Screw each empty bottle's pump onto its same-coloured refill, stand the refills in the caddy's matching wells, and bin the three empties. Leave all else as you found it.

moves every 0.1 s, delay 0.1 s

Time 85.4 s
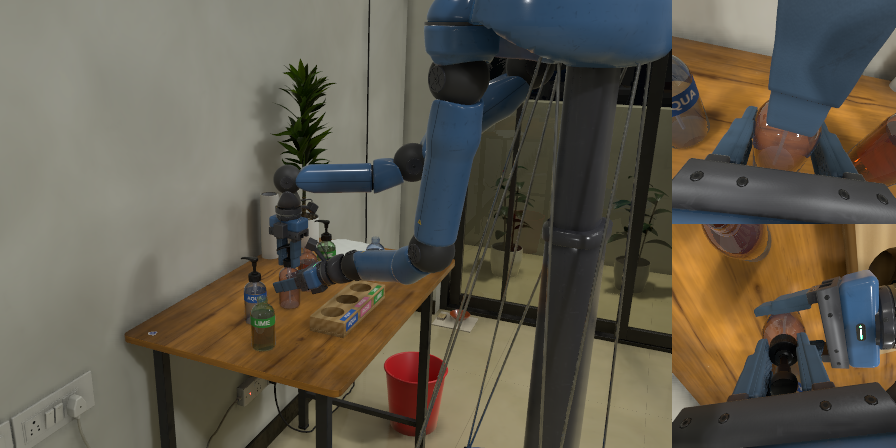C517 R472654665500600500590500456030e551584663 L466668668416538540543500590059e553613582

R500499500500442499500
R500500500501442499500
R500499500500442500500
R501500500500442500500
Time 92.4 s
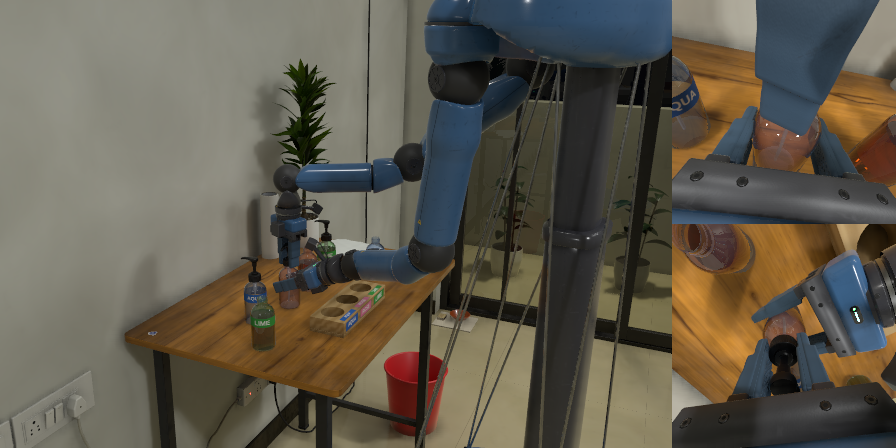C517 R472654665500600500577500436030e551584663 L466668668416538540543500590059e553613582

R501499499500441499500
R501499499500442499500
R500499499500442499500
R501499500500441499500
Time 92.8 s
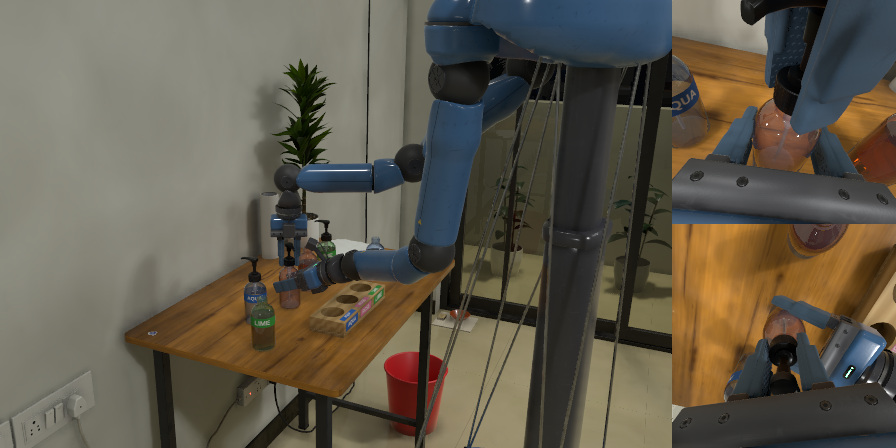C517 R472654665499600500595501530030e551584663 L466668668416538540543499590059e553613582

R501499500500441499500
R501499500500442499500
R500498500500455500500
R500495500500479500500
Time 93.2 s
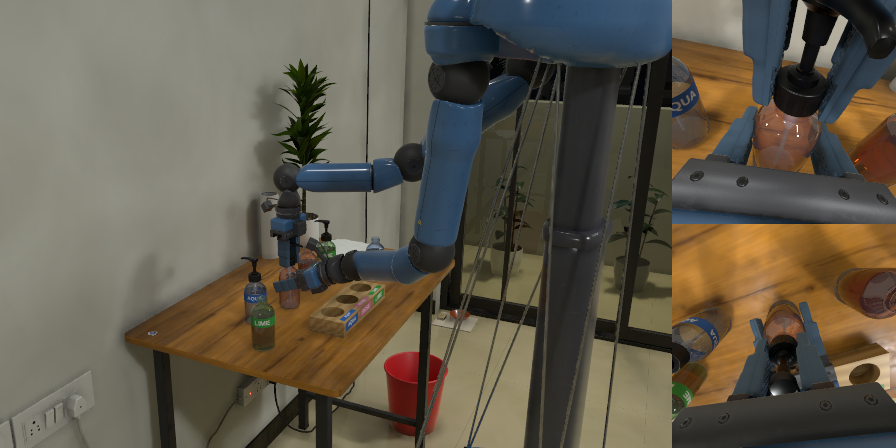C517 R472654665500600500547500588030e551583663 L466668668416537540543500590059e553613582

R501495500
hold
R500499500500500500500
hold
